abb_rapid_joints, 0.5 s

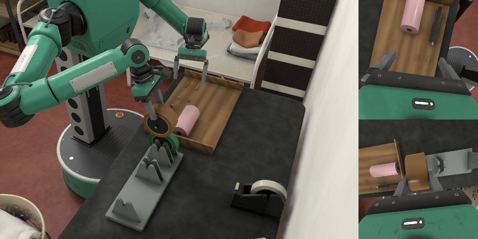R joints 80 65 -65 120 -100 92 43, 546 -314 242, 32 5 -95, 17 -99 0, 51. L joints 38 27 -41 127 -122 96 -11, 470 40 126, 19 -49 -85, -97 -21 -9, 110. Torso joints 547. Camera 1030 -1030 992, -36 64 -67, 86 51 3
T_ROB_R: MoveAbsJ [79.5,64.8,-65.2,120.3,-99.6,92.0,43.4], vmax, fine, tool0;
T_ROB_R: g_MoveTo 51.1;
T_ROB_L: MoveAbsJ [37.7,26.7,-41.4,127.2,-122.4,95.5,-10.7], vmax, fine, tool0;
T_ROB_L: g_MoveTo 110.0;
Set_torso [546.9];

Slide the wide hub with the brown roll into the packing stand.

T_ROB_R: MoveAbsJ [73.6,70.2,-64.2,117.4,-101.9,86.8,36.2], vmax, fine, tool0;
T_ROB_R: g_MoveTo 41.4;
T_ROB_L: MoveAbsJ [52.9,18.9,-63.0,121.0,-123.4,106.1,3.9], vmax, fine, tool0;
Set_torso [548.7];
